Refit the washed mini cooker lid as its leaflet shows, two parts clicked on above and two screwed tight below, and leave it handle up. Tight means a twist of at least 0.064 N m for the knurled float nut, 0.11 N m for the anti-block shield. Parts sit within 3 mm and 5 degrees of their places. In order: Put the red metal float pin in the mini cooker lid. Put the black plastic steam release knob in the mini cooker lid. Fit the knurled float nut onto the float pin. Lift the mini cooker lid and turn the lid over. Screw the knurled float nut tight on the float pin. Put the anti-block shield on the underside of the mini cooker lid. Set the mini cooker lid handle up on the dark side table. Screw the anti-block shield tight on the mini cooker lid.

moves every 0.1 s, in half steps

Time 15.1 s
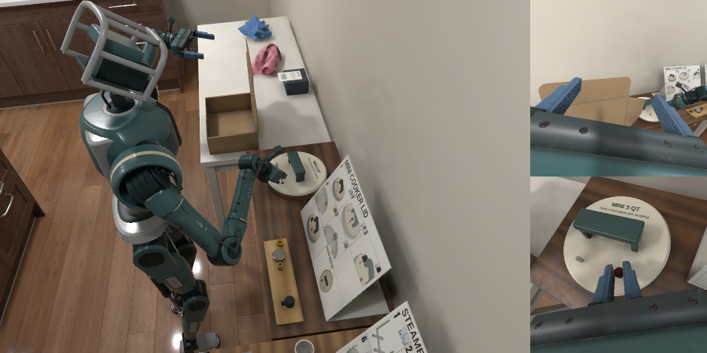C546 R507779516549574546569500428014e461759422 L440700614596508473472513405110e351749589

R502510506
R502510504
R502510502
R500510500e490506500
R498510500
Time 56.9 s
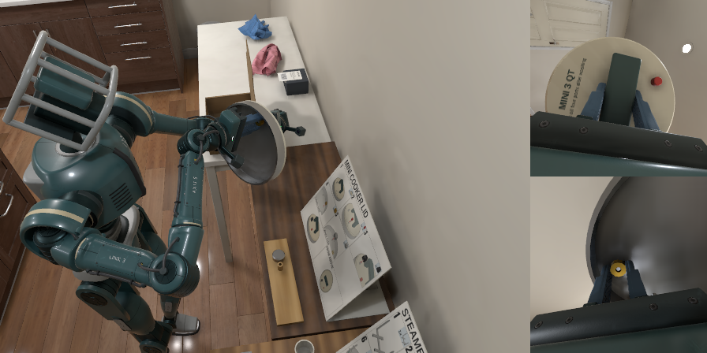C546 R492675468568527568463593500022e448690362 L494697473482458411493410544040e435742541

R500498502514506514500
hold
hold
R498500500530510526500e504520508
R496500500560522556500 Le500502494
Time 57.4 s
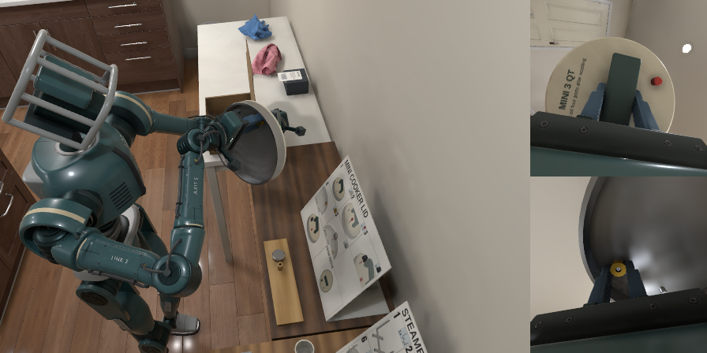C546 R492675468568526568448583519022e448693363 L494697473481458411493410543040e434741541

R498500500570526568500
R498500502570526570500e508550532
R498496502572526570500
R498498502572526568500
R498498500572526568500
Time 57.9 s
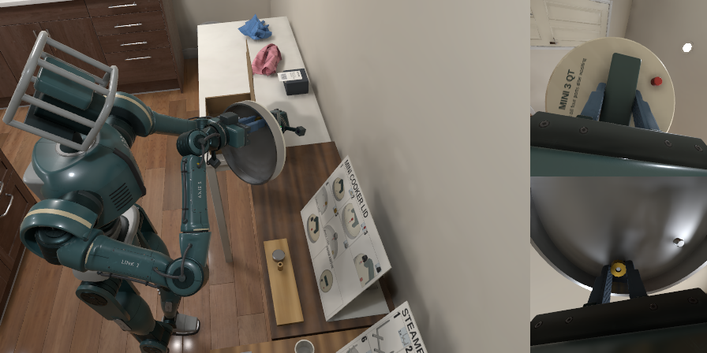C546 R492675468568527568428507569022e450707372 L494697473481458411493410544040e435742540

R498498500572526568500
R498498502572526568500
R498498502572526570500
R498498500570526570500
R496498500572526568500e488540556
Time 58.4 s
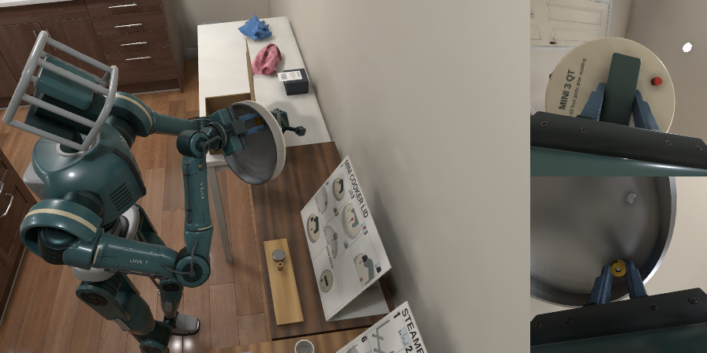C546 R492676467568527568472424559022e448721386 L494697473481458411493410544040e435742540

R496498500572526568500
R496498500572526568500
R498498502572526568500e484526554
R498496502566524562500e492510526
R496496500542516538500
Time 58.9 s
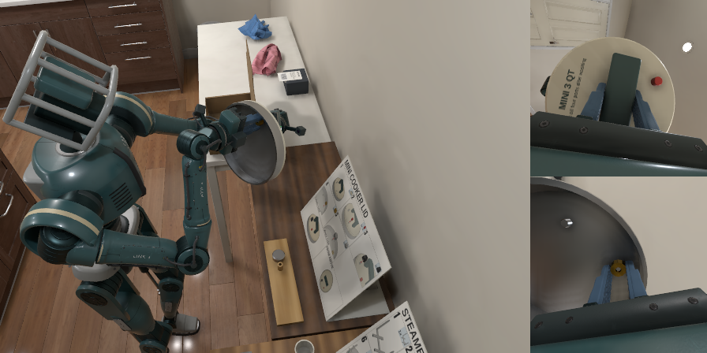C546 R492676467568527568536407501022e445729399 L494697474481458411493410544040e435742540

hold
R496496500502500502500
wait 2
R498500500500500500500
hold
R498498500
hold
